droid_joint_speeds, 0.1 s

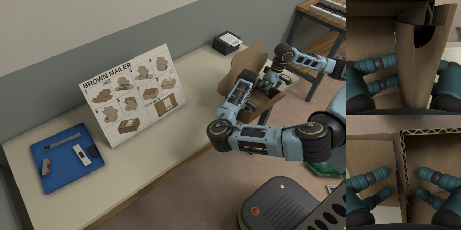R joints 45 34 -48 111 64 -103 -32, 429 -101 823, -1 19 -98, -1 98 19, 37, tips 19 -27 111, 19 27 111, -19 27 111, -19 -27 111. L joints 63 31 -75 105 64 -105 -21, 427 116 796, 0 17 -99, -1 99 17, 4, tips 19 7 108, 19 -13 107, -19 -13 107, -19 7 108. Torso joints 612. Base. Camera -35 801 1720, 53 -38 -75, -60 -80 -2

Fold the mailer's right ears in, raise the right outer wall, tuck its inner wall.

[0.15, 0.10, -0.22, 0.00, 0.08, 0.10, 0.07, 0.65, 0.000, 0.000, 0.000, 0.000, 0.000, 0.000, 0.000, 0.000, 0.000, 0.000, 0.000, 0.000, 0.00, 0.00, 0.00, 0.00, 0.00, 0.00, 0.00, 1.00, 0.000, 0.000, 0.000, 0.000, 0.000, 0.000, 0.000, 0.000, 0.000, 0.000, 0.000, 0.000, -0.001, 0.000, 0.000, 0.00]
